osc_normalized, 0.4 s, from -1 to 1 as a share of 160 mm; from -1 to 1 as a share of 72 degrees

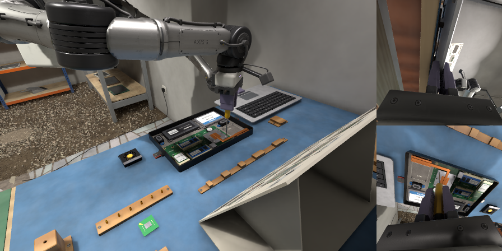R 617 -134 135, 0 0 -100, -21 -98 0, 16. L 640 231 12, 75 -66 0, 0 0 100, 5. Base. Camera 659 -672 406, -26 80 -54, 96 26 -7

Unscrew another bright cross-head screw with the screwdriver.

[-0.005, 0.010, 0.000, -0.002, 0.003, 0.717, 1.00, 0.000, 0.000, 0.000, 0.000, 0.000, 0.000, 1.00, 0.000, 0.000, 0.000]
